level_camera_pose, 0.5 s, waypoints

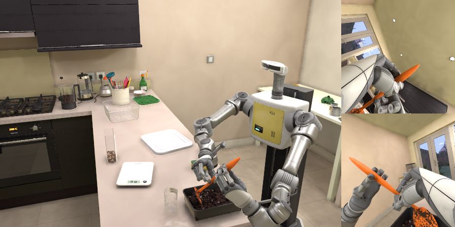R 150 636 944, 27 50 -82, -73 -45 -52, 0, tips 18 40 122, 20 62 124, 7 49 68, -11 46 60. L 202 563 929, -27 -44 86, 74 48 48, 6, tips 17 -41 132, 23 -63 134, 6 -63 134, -12 -63 131. Base. Camera 791, -1 34 94, 100 2 0
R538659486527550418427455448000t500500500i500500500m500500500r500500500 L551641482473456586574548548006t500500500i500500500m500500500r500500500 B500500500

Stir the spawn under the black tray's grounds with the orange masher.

Rt502512496i502486493 L551641482473456586574548548000t493467483i498521491m499509495r500505498
